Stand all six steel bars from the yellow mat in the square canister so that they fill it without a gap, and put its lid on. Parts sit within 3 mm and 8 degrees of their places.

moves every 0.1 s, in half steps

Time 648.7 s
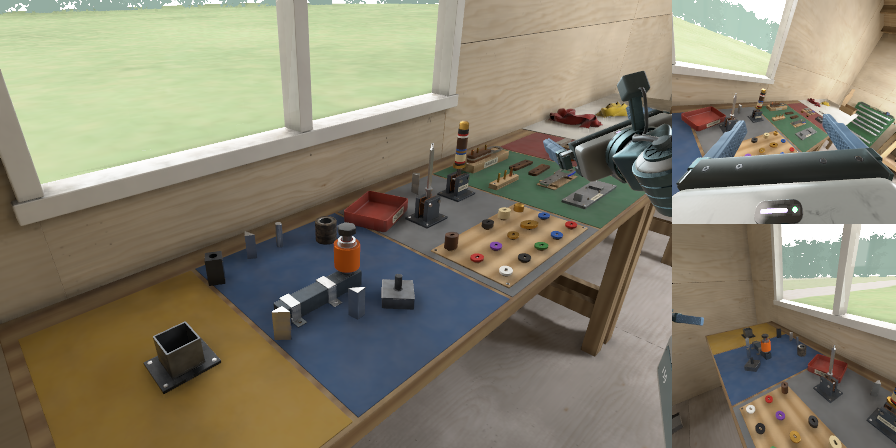C528 R593549416510507599591458494110e660497346

R500500500500500500460
R489504500499500502460
R471508502498498506460
R449516503494492509470
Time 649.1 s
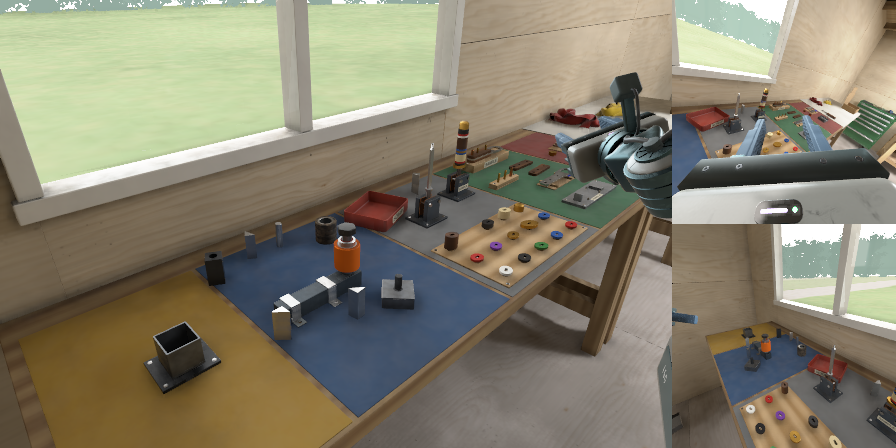C528 R589550416508508599592461495041e658496347

R434522504487486512500
R430524502481480510500
R431522500478476506500
R435522502477474504500
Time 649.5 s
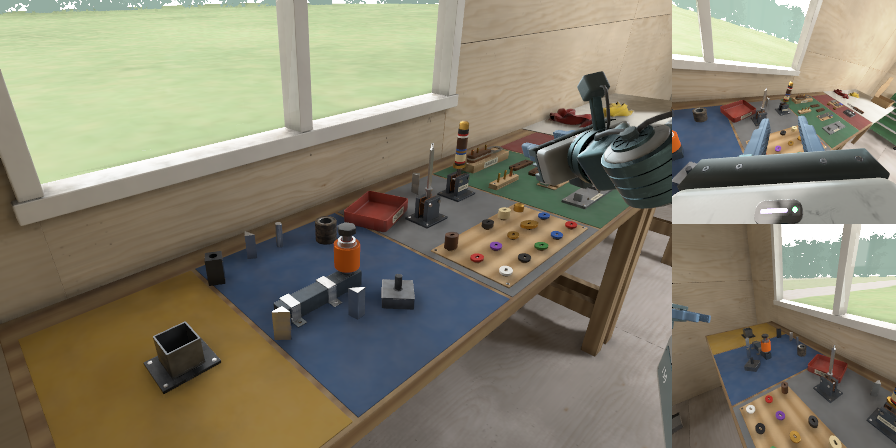C528 R575555416493522597593467514040e653496349

R435524502477472504500
R435526500478472502500
R436526498478472502500
R434526497478470500500
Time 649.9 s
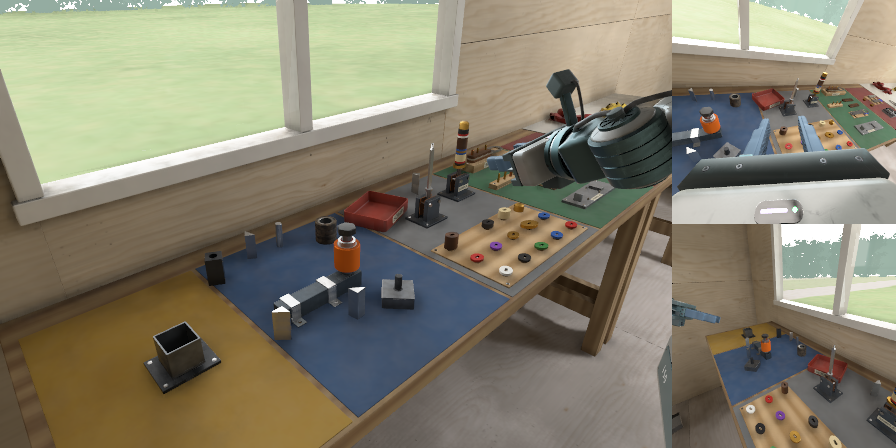C528 R561560416474536590589472537040e652496350

R434528499481470499500
R434530497481468499500
R434530497481468499500
R437532496482468497500
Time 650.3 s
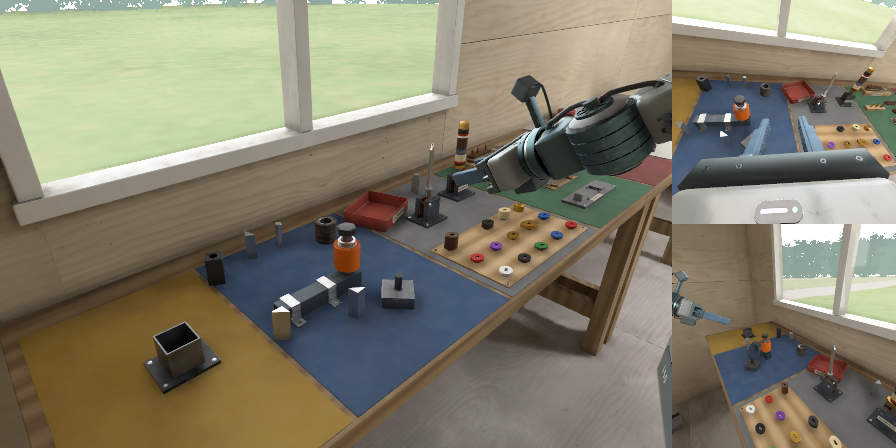C528 R548567416457548576578477559040e648495352

R437534496483466495500
R437538496483464495500
R439540495484464496500
R442544494484466496500
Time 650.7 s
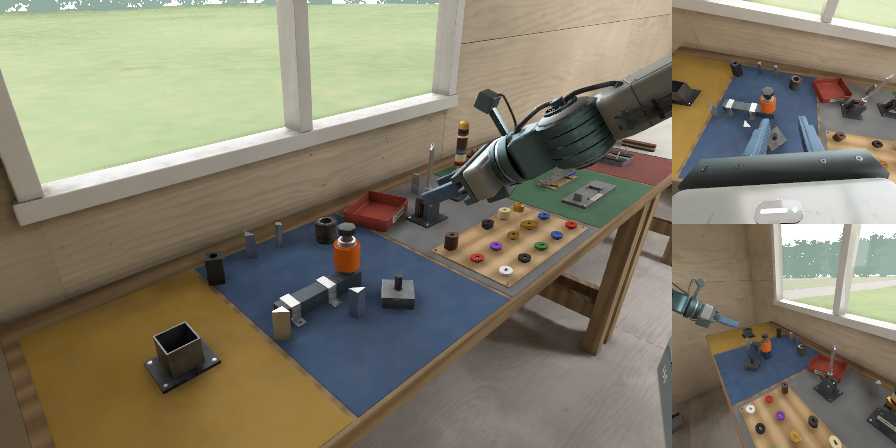C528 R535575415442558557559483578040e641496355

R444548495484464496500
R455540495488470497500
R473528498493480497500
R482518497496486499500
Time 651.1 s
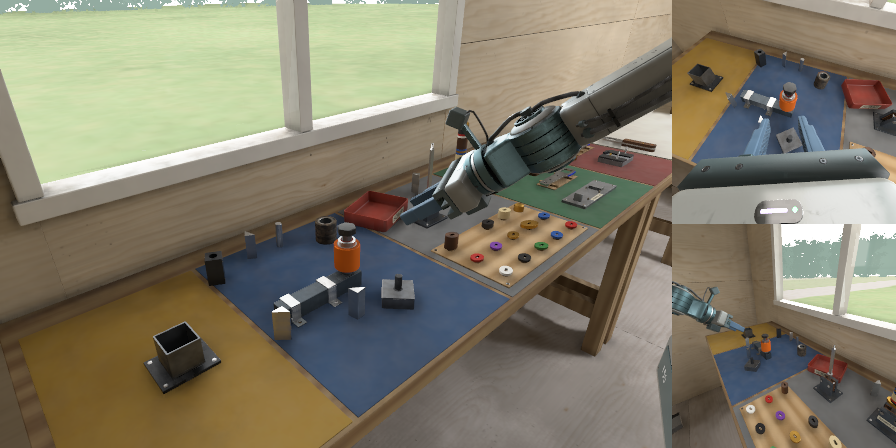C528 R526583414434563541543487589040e633497359

R486516499496488499500
R486518499496488499500e486504518
R488520497496488499500e491504529
R487520499496488499500e495506539
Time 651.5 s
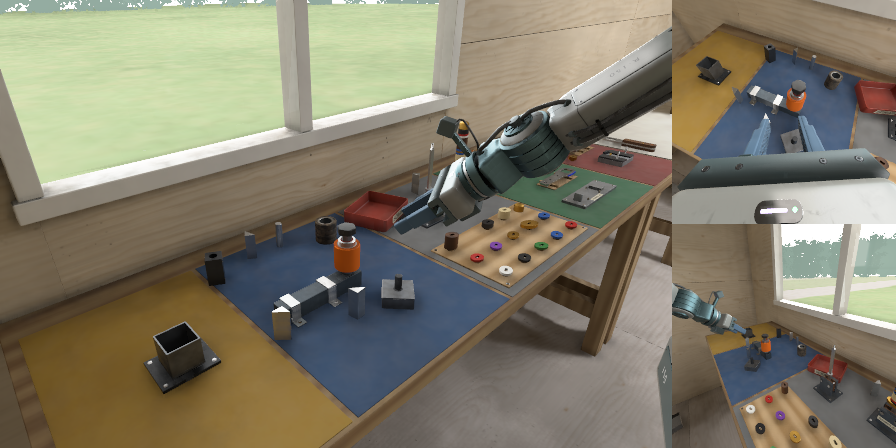C528 R524587413432565533535490593040e630497363

R486522499496486499500e497508551
R484524498496484499500
R484524498496484499500
R483524495496484499500
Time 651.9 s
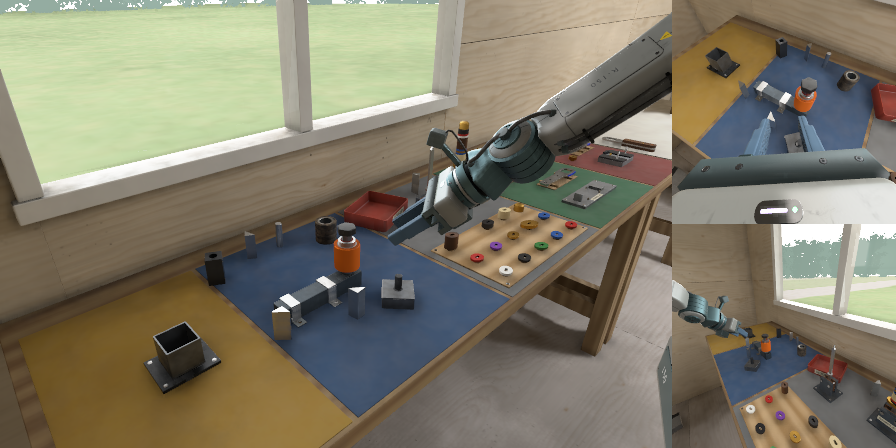C528 R520592413430567524525492596040e629500375

R479532494494480498500
R471546493493470497500
R464560492491464496500
R458568492492464499500
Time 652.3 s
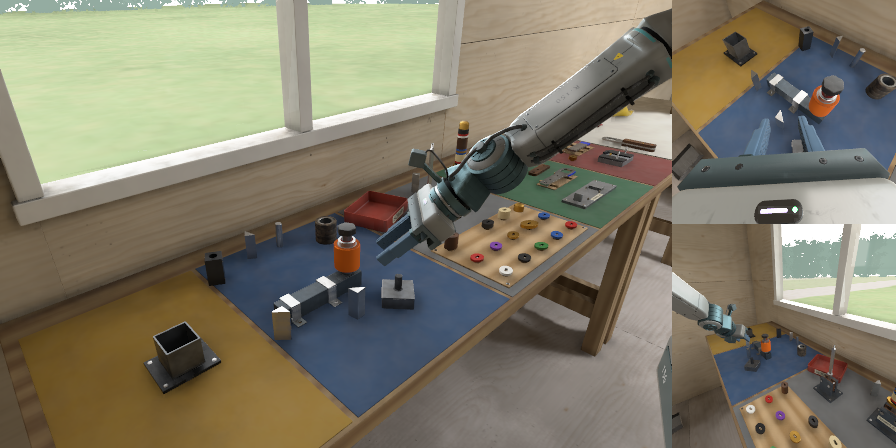C528 R514602412428569505504497600040e626506392

R459564490494470500500
R468550494494482500500
R480532496
R490514498
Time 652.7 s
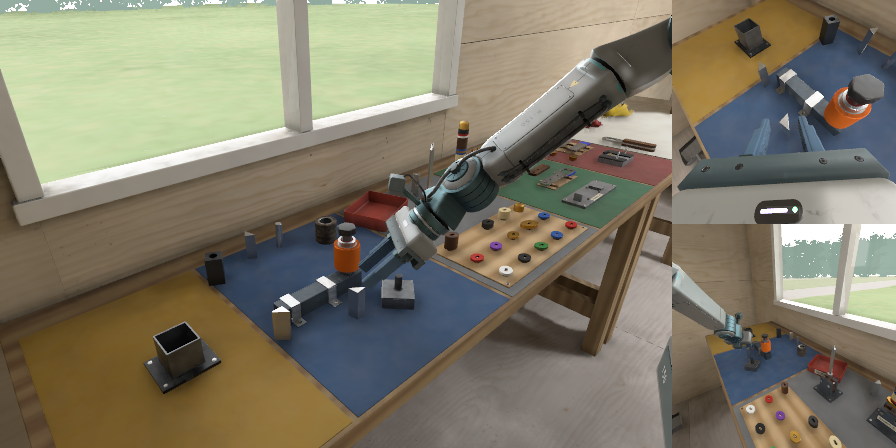C528 R508612410428570495493500600040e620516406

R497504501
hold
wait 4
R493510497
R486522497
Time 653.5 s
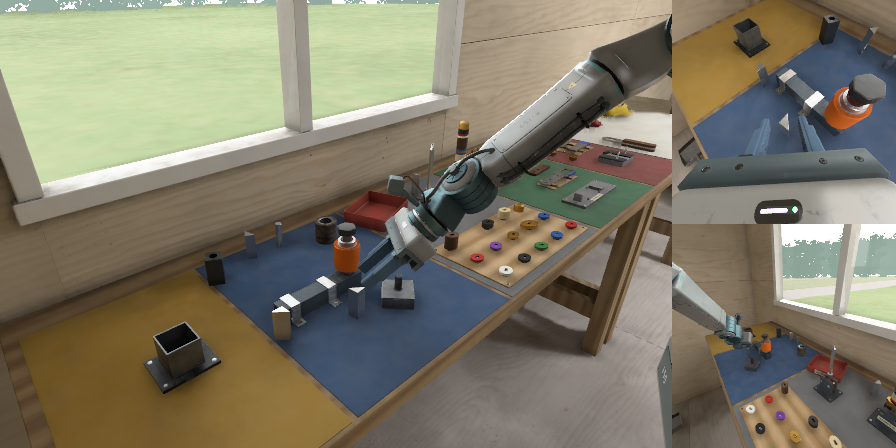C528 R507612410428569495493500600040e619517407

R482530497
R484528498
R488522497
R492514499
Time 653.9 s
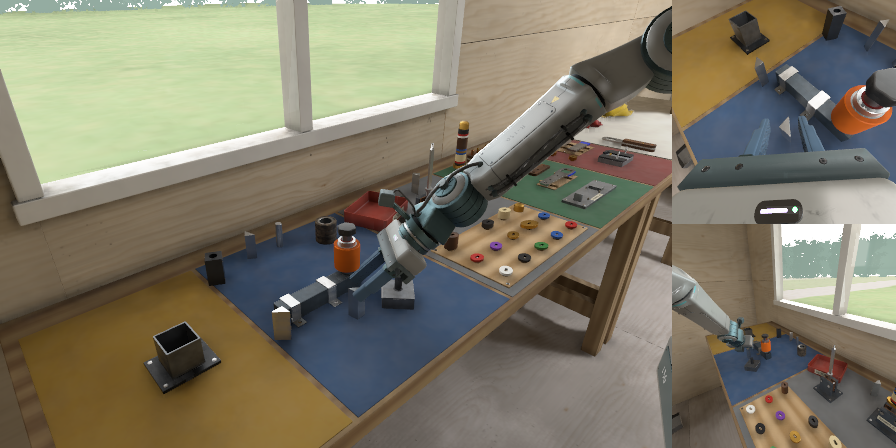C528 R504618410428569495493500600040e615521410

R496506500
R497502501
hold
R500500500500498500460
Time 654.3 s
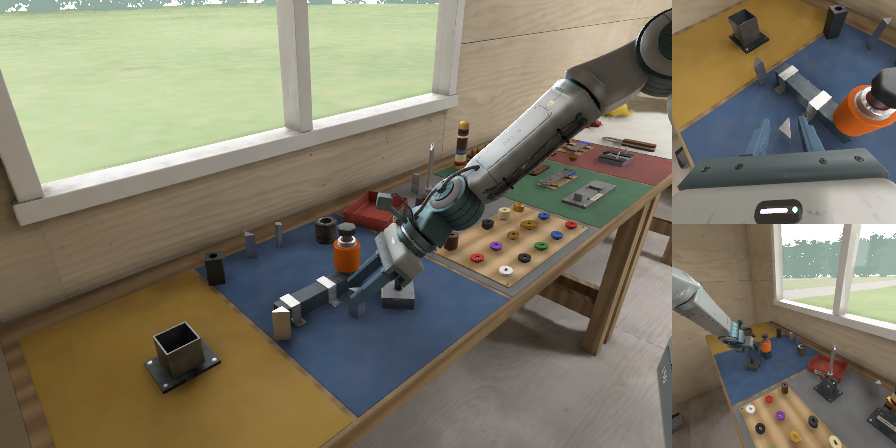C528 R503619410428569495493500600040e614522411

hold
R502500501500500500500
hold
R500500500
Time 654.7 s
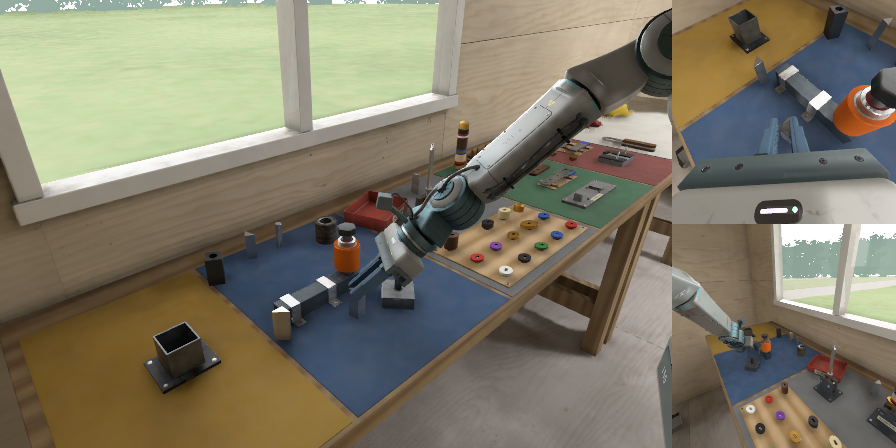C528 R503619410428569495492500600015e614522411

hold
hold
R500486500
R498472499
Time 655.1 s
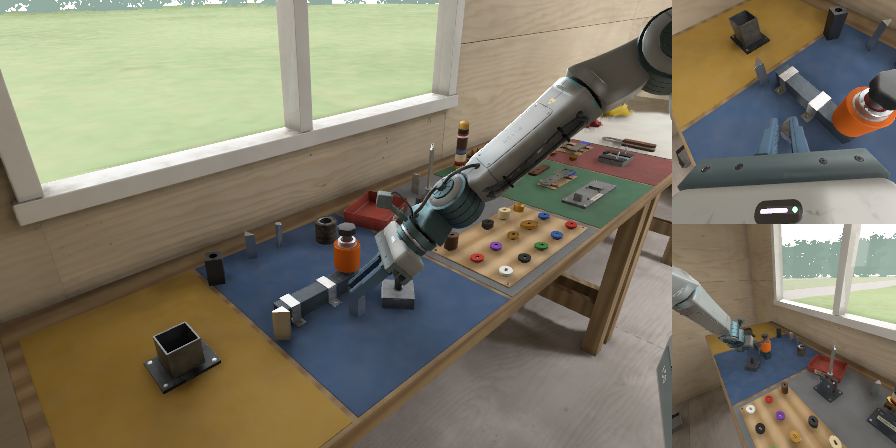C528 R503617410428569495492500600015e614521410

R489458489
R476450480
R458438466500502504500
R442430457499506508500
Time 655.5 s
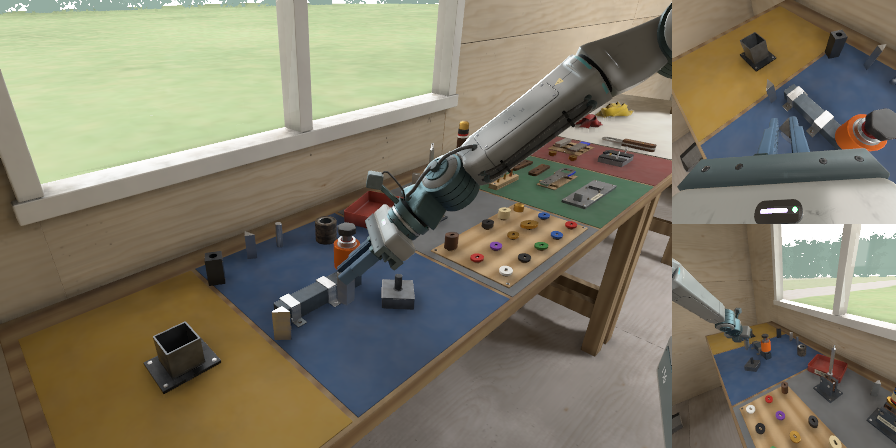C528 R497606405427568495493500600015e612515399

R431436451499508508500
R421446449501508507500
R416460447502508505500
R410472449500508504500
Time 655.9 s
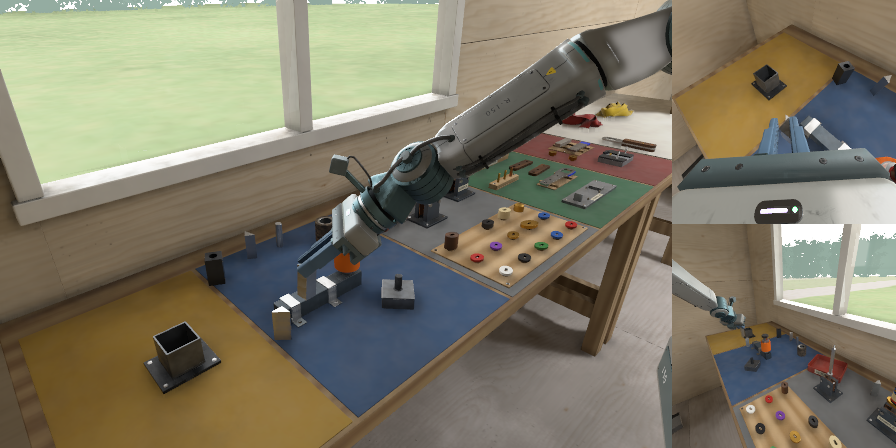C528 R483597395424565499498500600015e602512383

R409484448499508502500
R407494448500506500500e422530419
R407496448501508496500e422540415
R407498452500508494500e421552412
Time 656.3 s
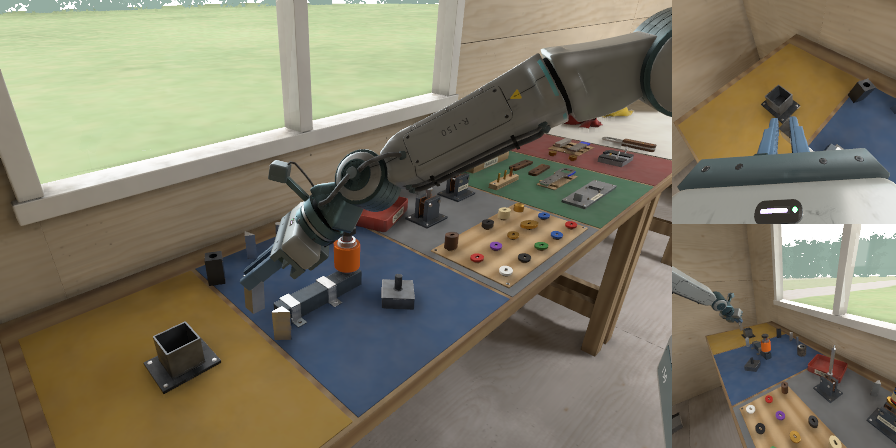C528 R461595383425566503504500600015e586518366

R410500456500508494500e423564413
R419504461500506494500e428572426
R438506473e448560453
R461504484
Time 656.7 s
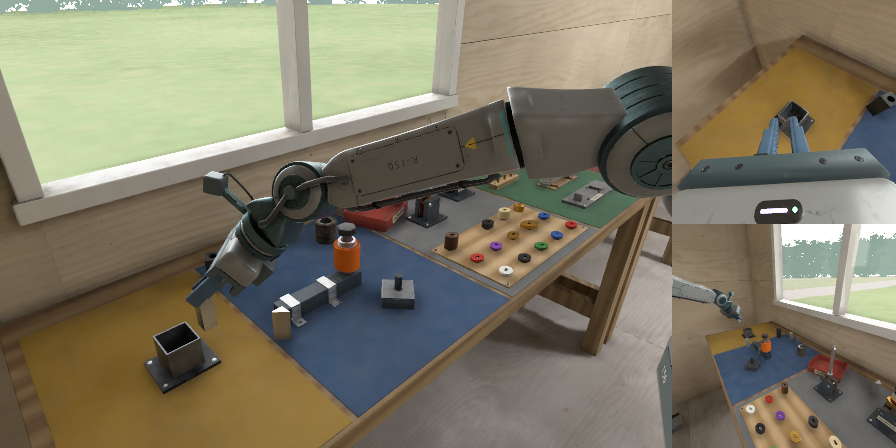C528 R446596376428569506507500600015e571532351

R483502495
R494500500500500500500
hold
R500500500
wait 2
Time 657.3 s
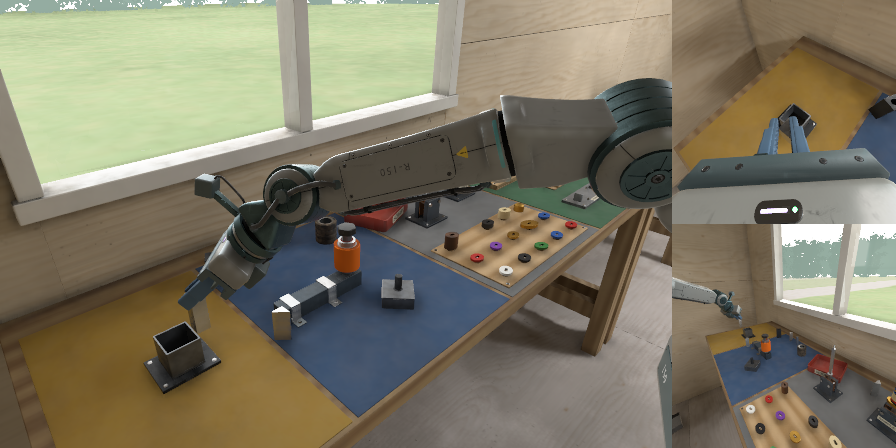C528 R444596375428569506507500600015e569534350

hold
R483502504
R465504506
R450510506498500499500
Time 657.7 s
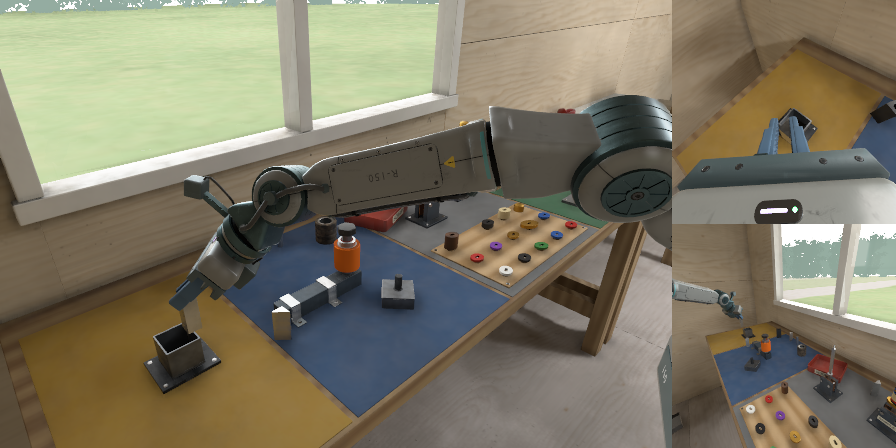C528 R440597376429570506507500600015e567538351

R447512503497498501500
R458514503
R473518504
R487518501499500502500
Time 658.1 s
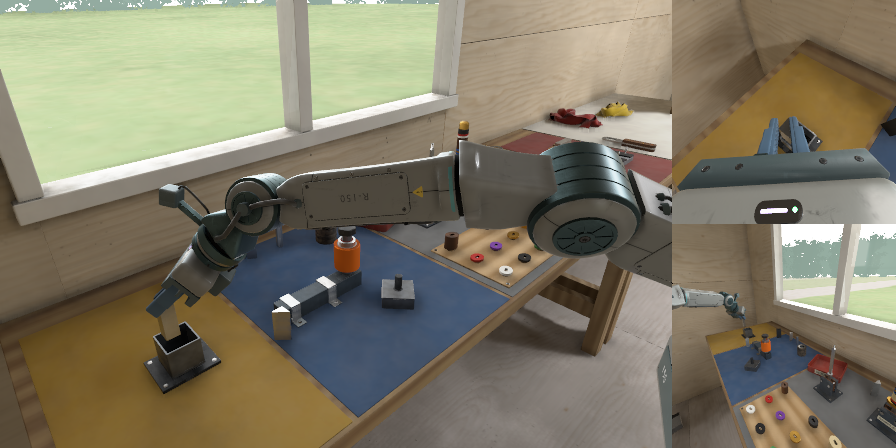C528 R432601376428569504507501600015e560550354

R496524500497500501500
R500530500
R500538500
R501542498497500501500
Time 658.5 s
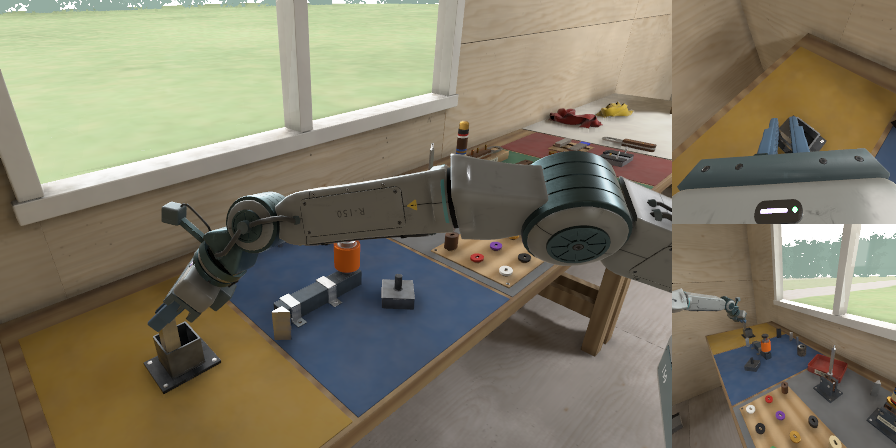C528 R431608376428569503507502600015e559553355

R501544498496500500500
R501538498
R500534496
R500522496
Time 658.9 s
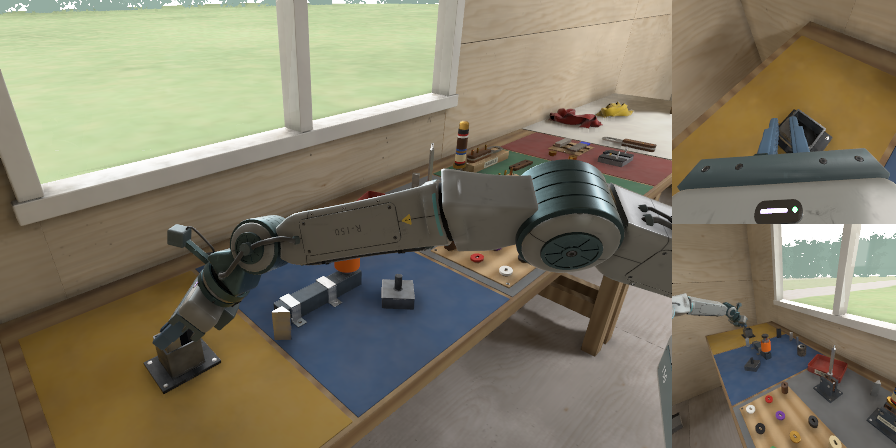C528 R431616376428570502507504600015e558555355

R500512496
hold
R501502498
hold
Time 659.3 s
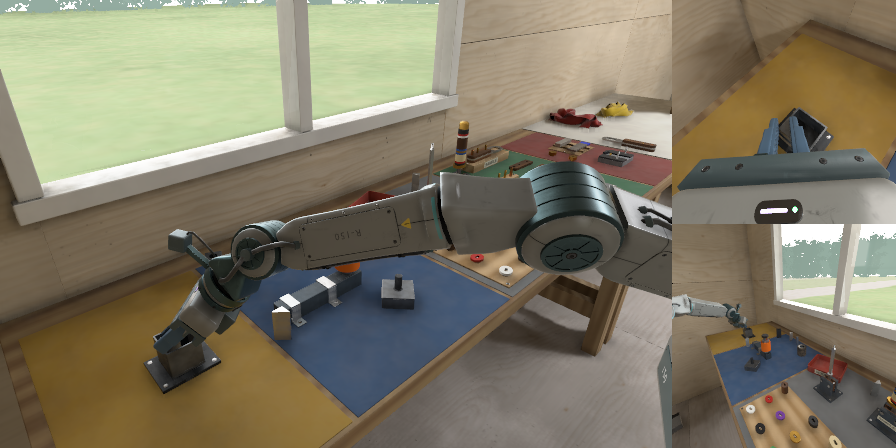C528 R432617376428569503507503600015e557556355

hold
R500500500498500499513
hold
hold
